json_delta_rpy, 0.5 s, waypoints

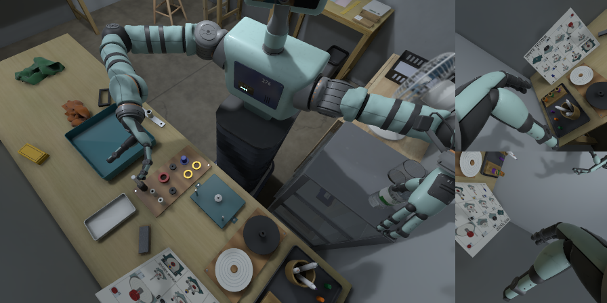R 574 -80 397, 94 17 -29, -15 98 12, 81, tips 13 -10 103, 18 89 104, 3 90 105. L 337 433 461, 0 0 -100, -100 0 0, 81, tips 13 10 103, 18 -89 104, 3 -90 105. Base. Camera 609 209 850, -41 -24 -88, -58 81 5

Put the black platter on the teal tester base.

{"right": {"position": {"x": -89.4, "y": -69.1, "z": -138.0}, "rotation": {"roll": -4.0, "pitch": 53.3, "yaw": -22.1}, "thumb": {"thumb_x": -0.1, "thumb_y": 0.1, "thumb_z": 0.0}, "index": {"index_x": 0.0, "index_y": -0.1, "index_z": 0.0}, "middle": {"middle_x": 0.0, "middle_y": -0.1, "middle_z": 0.0}}, "left": {"position": {"x": -0.8, "y": -0.3, "z": 0.0}}, "base": {"forward": -0.1, "left": 0.0, "turn_left": 0.0}}
